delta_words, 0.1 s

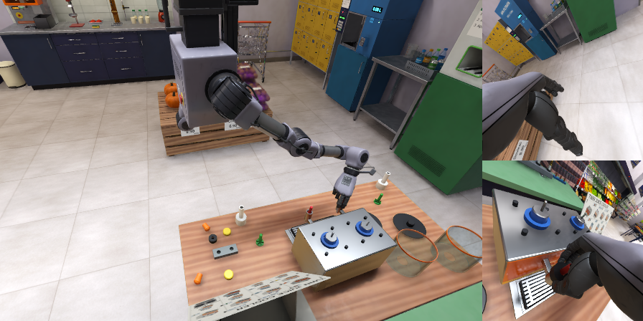R 489 839 724, 1 100 0, -52 0 -86, 32, tips 14 23 124, 23 70 125, 5 70 125, -12 42 56, -28 40 51. L 73 745 1313, 0 100 0, -65 0 -76, 96, tips 15 12 123, 26 -105 124, 5 -106 125, -16 -106 122, -40 -102 103. Base. Camera 1038, 2 64 77, 100 -3 0

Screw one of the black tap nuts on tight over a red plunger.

R left 1 up 1 cw 5 tipleft 1 close 15t503514497i499492498m500493498r500499500l500500500 L right 0 B500500500
